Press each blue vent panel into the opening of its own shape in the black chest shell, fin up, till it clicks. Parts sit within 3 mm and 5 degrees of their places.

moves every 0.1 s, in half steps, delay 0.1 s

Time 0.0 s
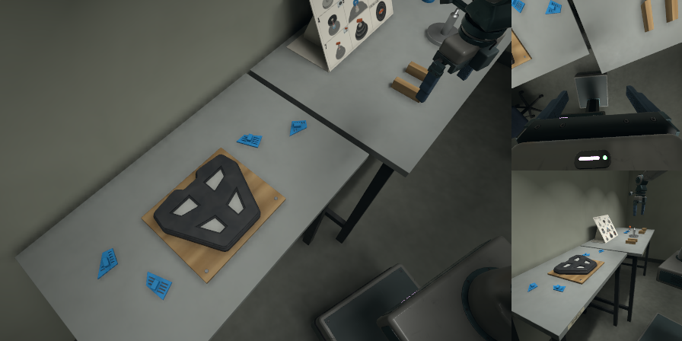C561 R594634372499600501585500552110e618555289

hold
B501500503
B503500510
B507500520
B511500531
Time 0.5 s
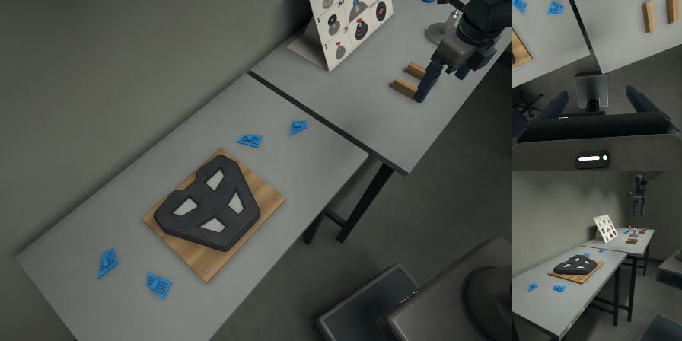C561 R592634372499600501584500554110e617555289

R497500500 B514501541
B517501549
B520501556
B523501562
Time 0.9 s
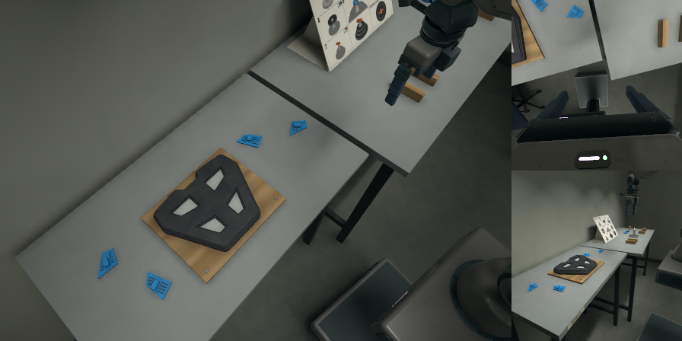C561 R574633370499600501577500564110e611555291

B525502569
R497500500 B526502575
B527502578
B529502579
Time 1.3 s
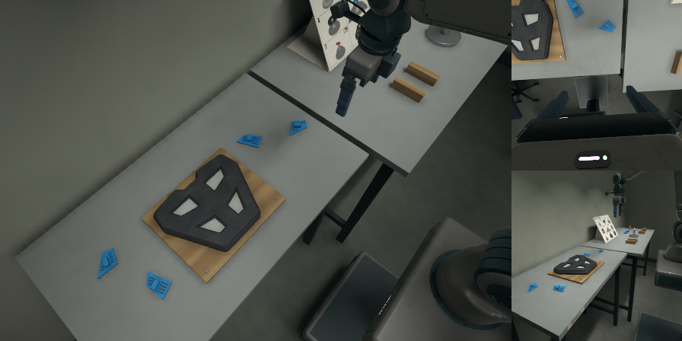C561 R545634364499600500562500579110e598555294

B529502581
B529502582
B529502581
R501500499 B528502578
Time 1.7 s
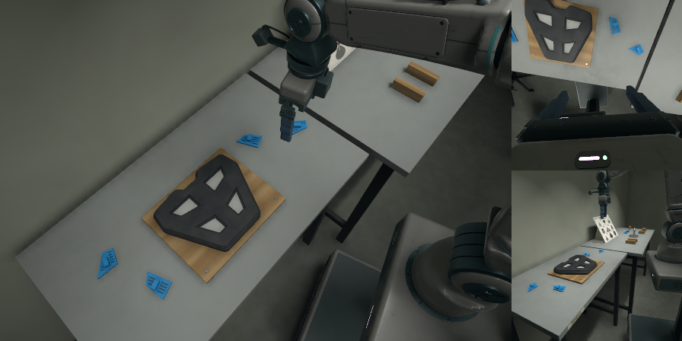C561 R518634351499600500544500590110e583555294

B526502575
B525502570
B523502563
B520502555
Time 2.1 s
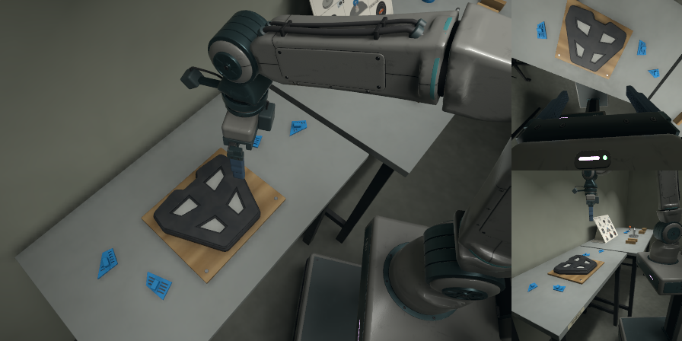C561 R491634329499600500520500598110e569555291

B517501547
B514501539
R500500503 B511501531
B508501522
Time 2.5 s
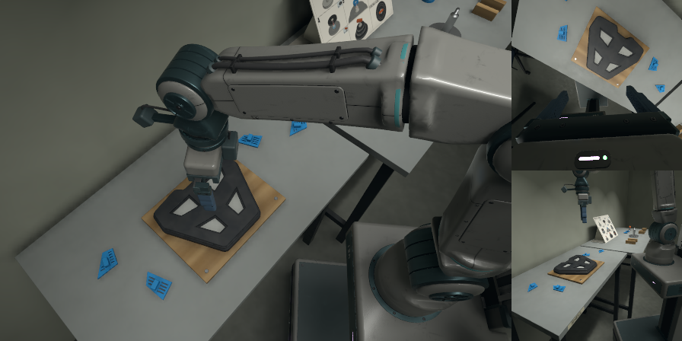C561 R478634315499600500506500600110e560555287

B504501511
R501500501
hold
hold
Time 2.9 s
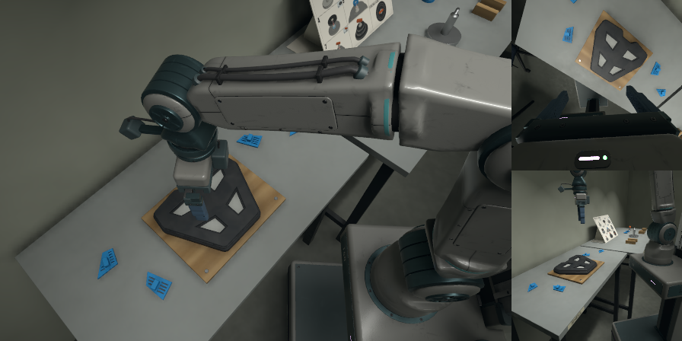C561 R476634312499600500504500600110e558555286

R500500500
hold
hold
R497504500500498500460
R490512498500492500460
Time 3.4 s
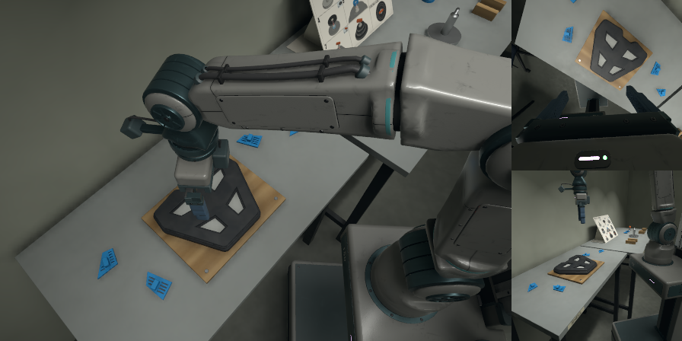C561 R476634312499600500503500600108e558555286

R476530494501480499460
R461548492500466497464
R440566487499448499500
R423576483500432500500
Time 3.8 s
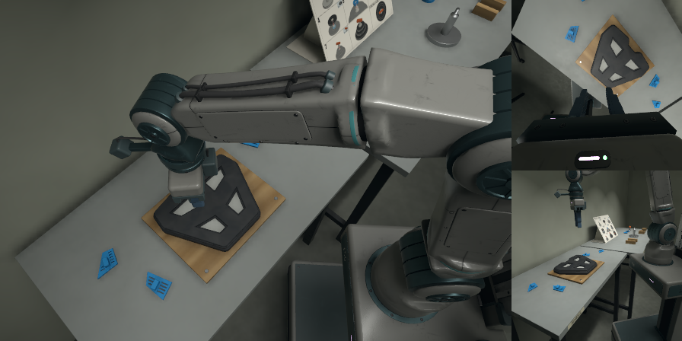C561 R469642310500600500484500599034e552557286

R410580481500424500500
R405582481499420501500
R402582481499418501500
R403582479499416501500
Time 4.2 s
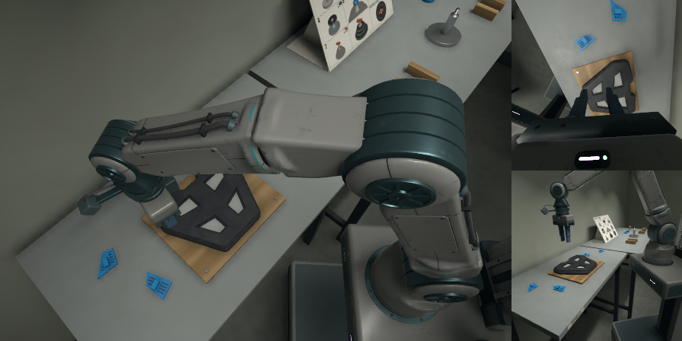C561 R450659306501600500433501575034e532565287

R402582478500416503500
R402582481500418503500
R402582481499418501500
R402582481499418501500
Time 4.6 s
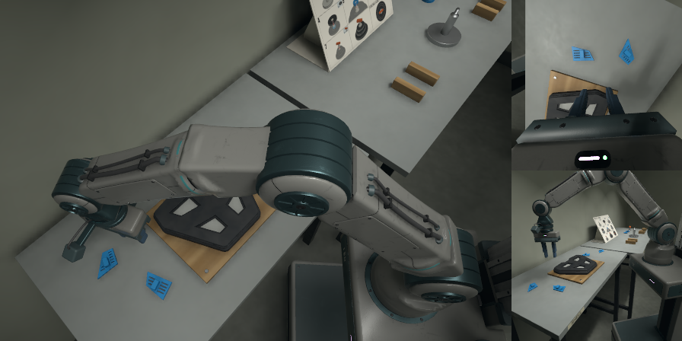C561 R432674302501600500405501530034e512580291

R408582481500420503500
R415578483500426503500
R431570486501440501500
R448558490501456501500
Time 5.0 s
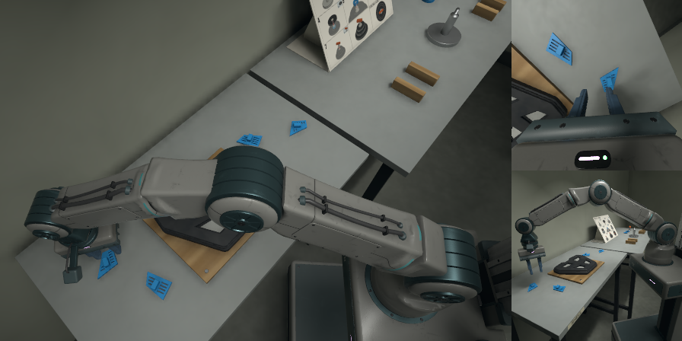C561 R411694297501600500406501467034e495602294

R469534493500474503500
R485516498499488501500
hold
R499502501
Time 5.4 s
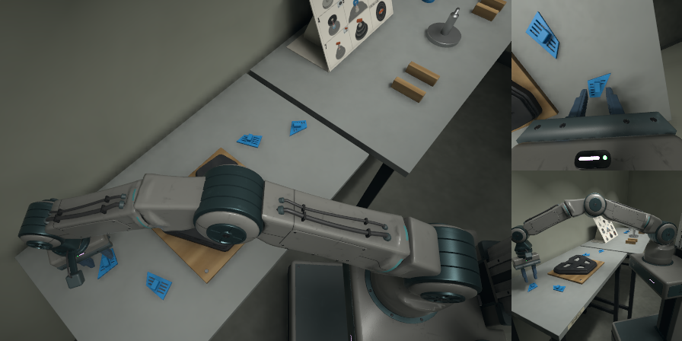C561 R405700296500600500413500451034e489615294

hold
R500500500
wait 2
R500506500
R499514501
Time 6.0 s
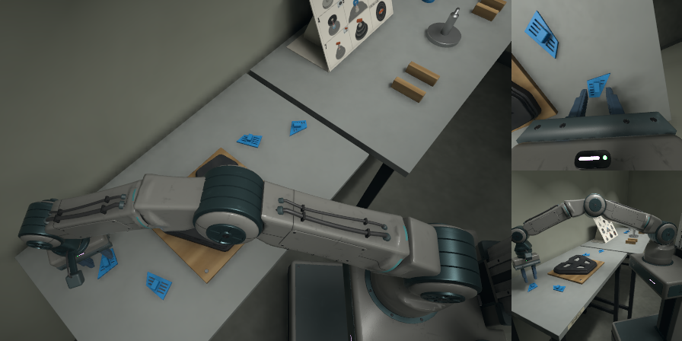C561 R405701296500600500413500451034e489615294

R497528503
R497538503500502500500
R499532501
R500520500
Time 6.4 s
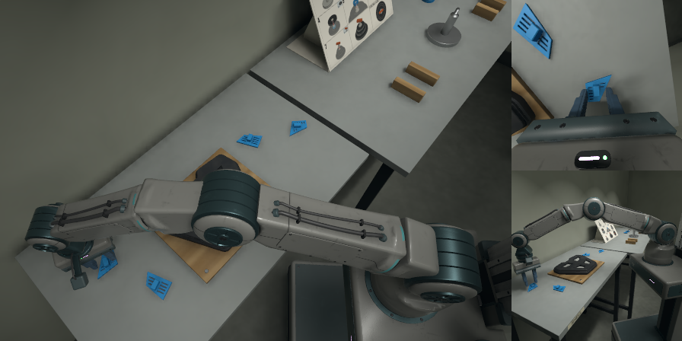C561 R405706296500600500412500452034e487619294

R500508500
hold
hold
hold
R500500500500500500466
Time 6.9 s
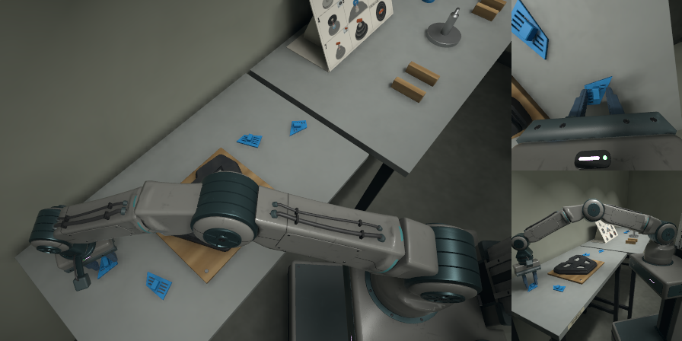C561 R404709296500600500412500452034e487620294

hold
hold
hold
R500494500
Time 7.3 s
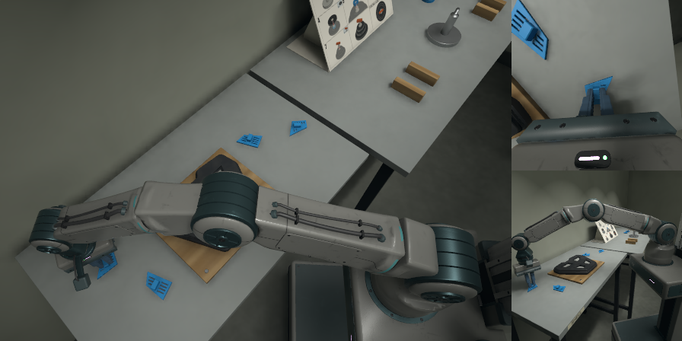C561 R404709296500600500412500452011e487620294

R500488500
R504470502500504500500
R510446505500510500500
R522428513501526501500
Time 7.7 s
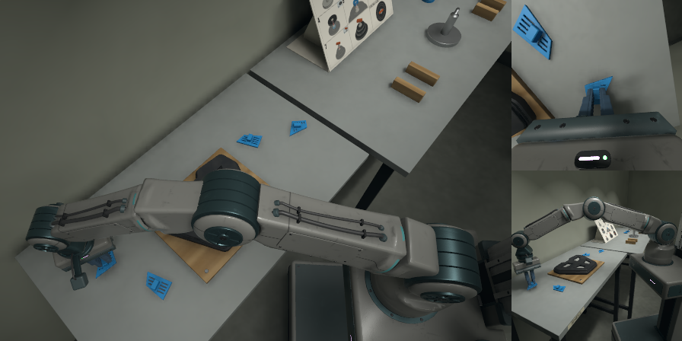C561 R405706296500600500412500453011e488619294

R543428521500548500500
R565442533500568500500
R583466544500586500500e553408496
R594486548501596499500
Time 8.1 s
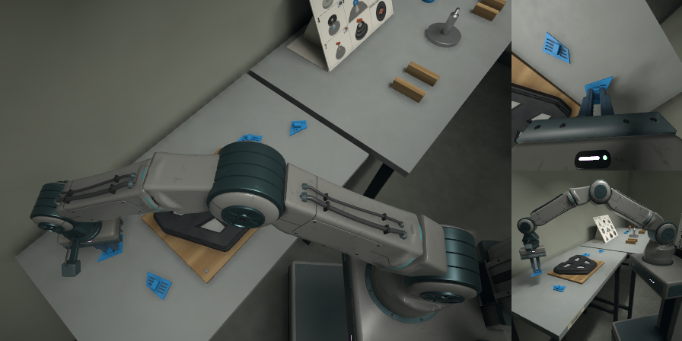C561 R415691302499600500400499492011e495602295

R598496546500598497500
R601498549500598497500
R601498552500598500500
R599498551500600500500
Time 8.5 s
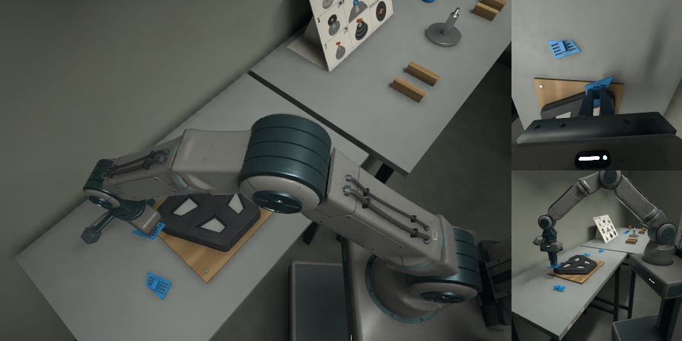C561 R436690313500600500421500561011e507586294

R598500549501600499500
R598500549500598497500
R599500548500598497500
R598498549501598499500
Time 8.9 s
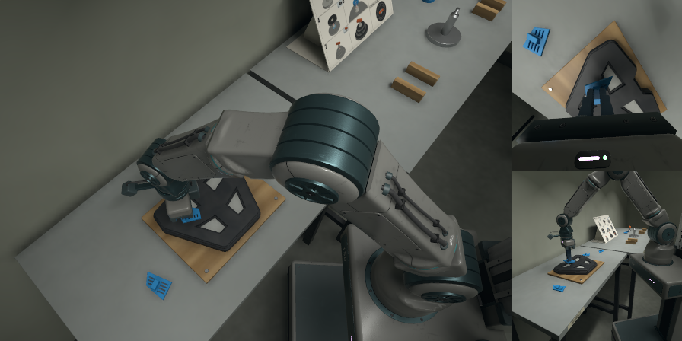C561 R457690324500600500483500599011e516576293

R594498548501598499500
R584500543500588500500e523482493
R569504535500574500500
R547508522501552499500
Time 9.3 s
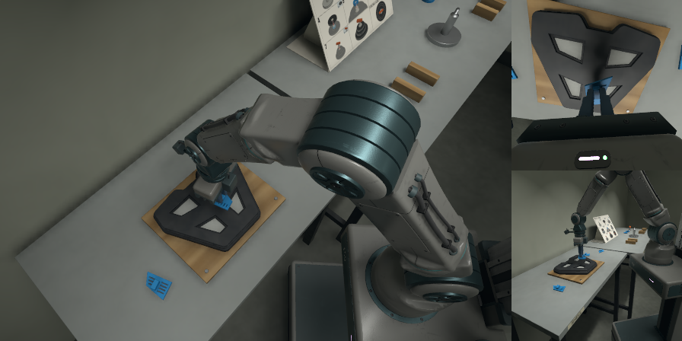C561 R476690334499600500549500587011e523571292

R526514511501530499500
R511512506500514500500
R503506503
hold
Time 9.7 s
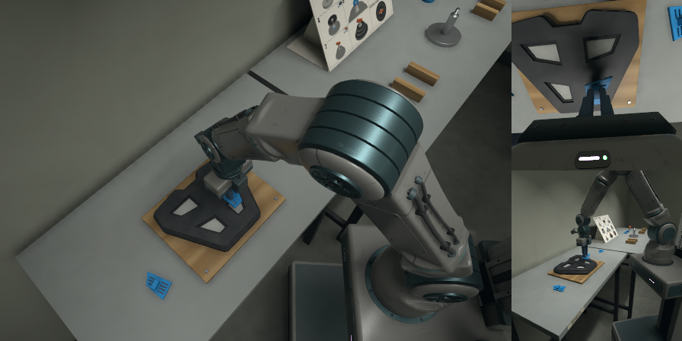C561 R481693336500600500566500575011e524570292

hold
hold
R500500500
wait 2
R504504496
R507508493
R507514493
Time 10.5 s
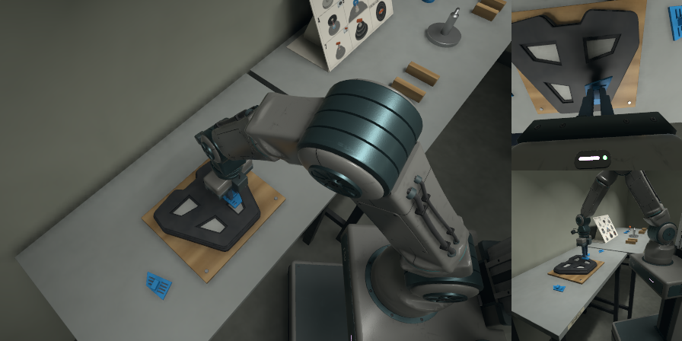C561 R482693336500600500566500575011e524570292

R507520493
R504520496
R503516497
R501514499500496500500
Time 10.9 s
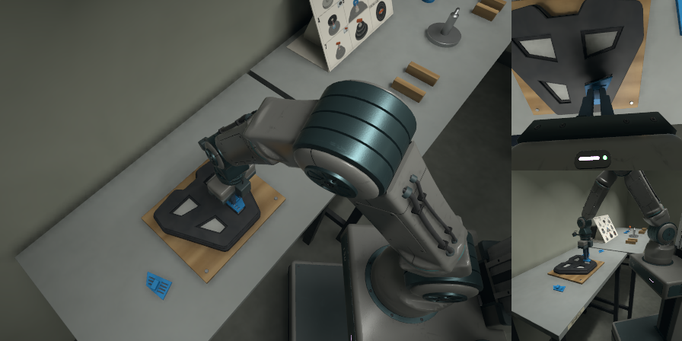C561 R483697335500600500566500575011e522571292

R500512500
R500512500500502500500
R500512500500508500500
R500512500500502500500
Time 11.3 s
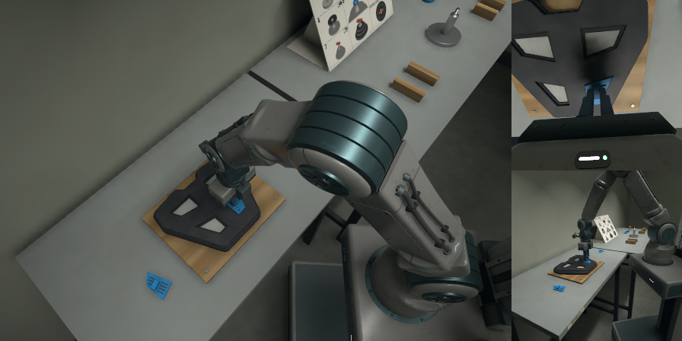C561 R483699335500600500565500576011e521573293

R500514500500496500500
R500518500
R500522500
R500522500499500499500
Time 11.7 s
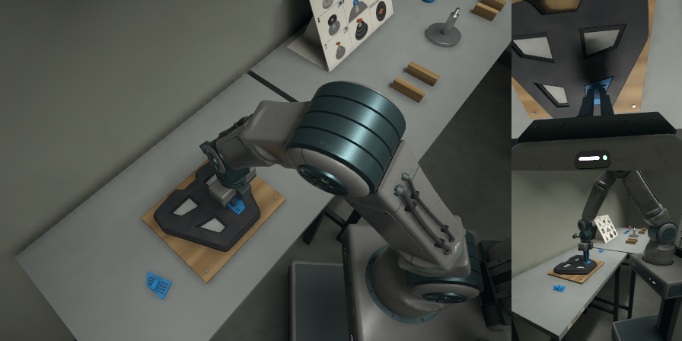C561 R483700335499600500566500575011e520573294

hold
hold
R501514499
R501506499
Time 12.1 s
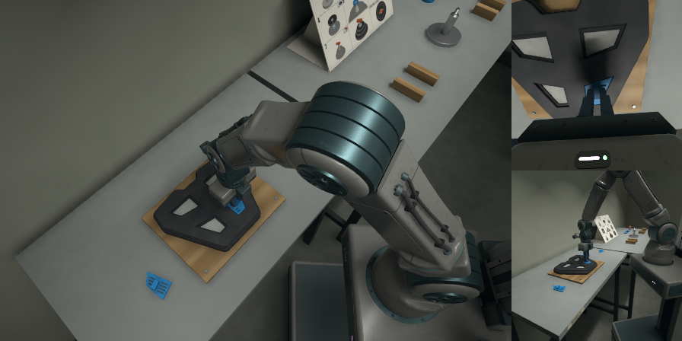C561 R483700335499600500566501575011e520573294

R501500499
R501496499
hold
hold
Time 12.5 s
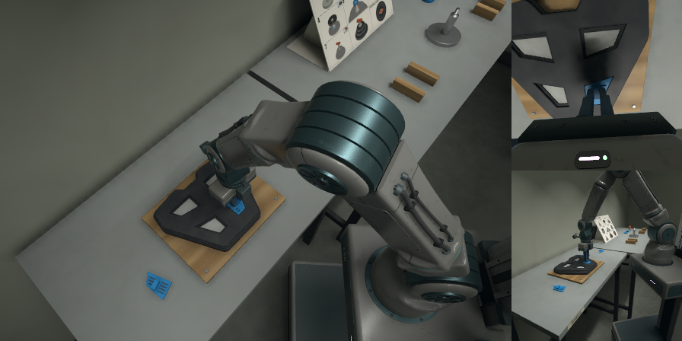C561 R483700335499600500566500575011e521573294

R500500500500500500500 B500500500
hold
hold
hold
R500500500500500500523
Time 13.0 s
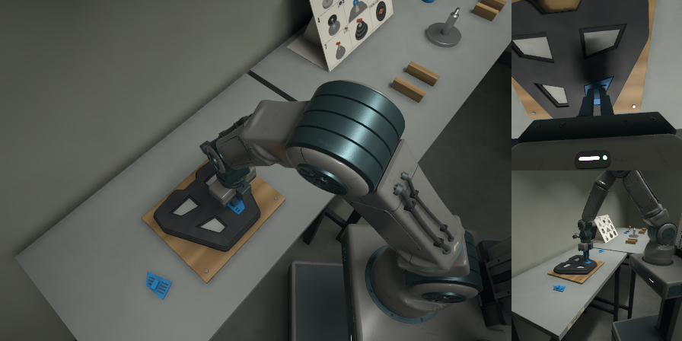C561 R483700335499600500566500575011e521573294

hold
hold
hold
R500496500
R501486501
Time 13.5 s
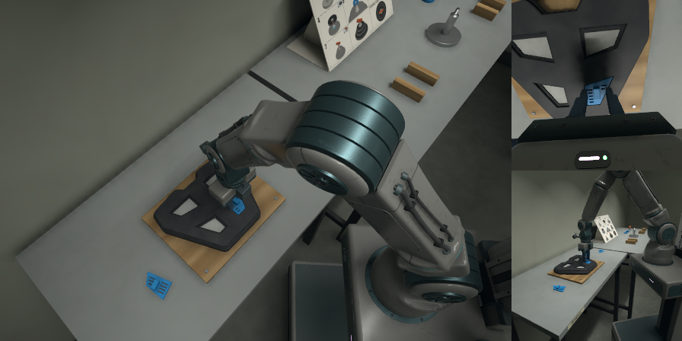C561 R483700335499600500566500575034e521573294

R501476504500496497500
R502470511500488497500
R503474524500472500500
R508486544499450501500
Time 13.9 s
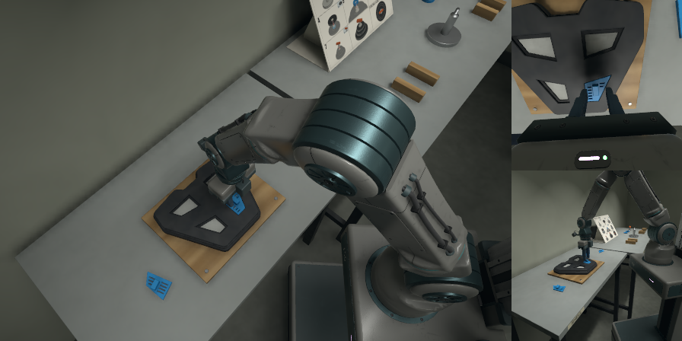C561 R483696336500600500562500578034e523571293

R511498563500432500500
R511502581500418500500
R512500591500410500500
R515498597499406501500
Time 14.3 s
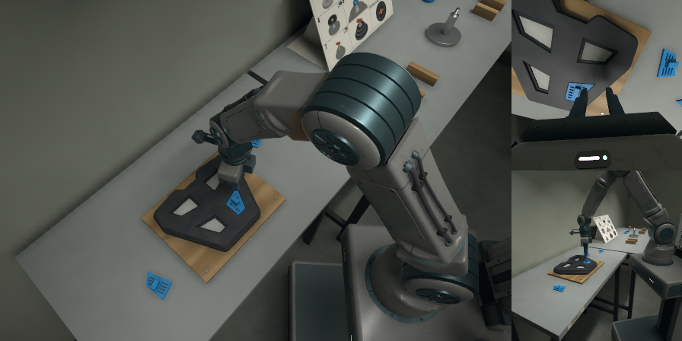C561 R485694349500600500520500598034e525571303

R516500599499406501500
R516502599500406500500
R515502597500406500500
R514504590500408500500e518528565
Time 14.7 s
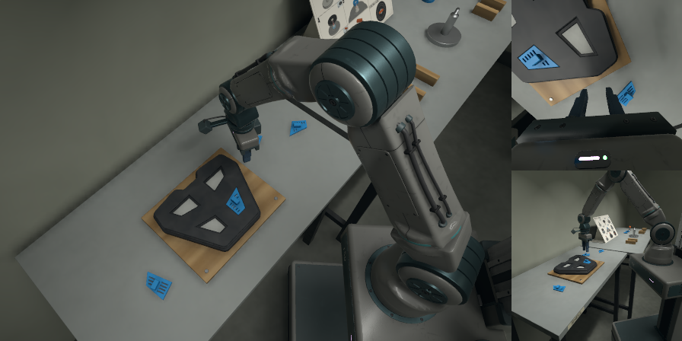C561 R488694370500600500453500588034e529575320

R514510581500416500500e515530559
R509524564500430500500
R506530546500448503500
R503526524500470503500
